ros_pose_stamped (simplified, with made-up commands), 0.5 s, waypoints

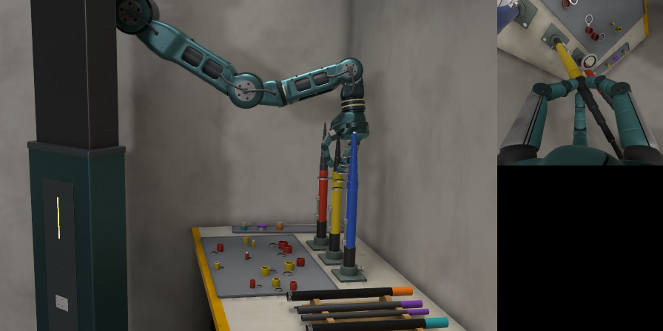R 394 -429 270, 21 37 -91, 44 79 42, 16, tips 0 -13 152, 16 9 153, -16 9 152. Base. Camera -1062 -1232 548, 79 59 -17, 61 -80 1
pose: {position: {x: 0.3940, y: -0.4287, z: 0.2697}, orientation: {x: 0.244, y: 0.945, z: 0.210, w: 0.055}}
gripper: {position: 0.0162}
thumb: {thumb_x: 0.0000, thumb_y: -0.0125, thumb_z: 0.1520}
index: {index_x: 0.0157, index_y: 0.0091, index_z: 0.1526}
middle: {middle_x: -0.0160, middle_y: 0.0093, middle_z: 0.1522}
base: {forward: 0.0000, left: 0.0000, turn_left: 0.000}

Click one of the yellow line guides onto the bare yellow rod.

pose: {position: {x: 0.3937, y: -0.4289, z: 0.2563}, orientation: {x: 0.244, y: 0.945, z: 0.210, w: 0.054}}
gripper: {position: 0.0000}
thumb: {thumb_x: 0.0000, thumb_y: -0.0105, thumb_z: 0.1511}
index: {index_x: 0.0107, index_y: 0.0071, index_z: 0.1505}
middle: {middle_x: -0.0110, middle_y: 0.0073, middle_z: 0.1502}
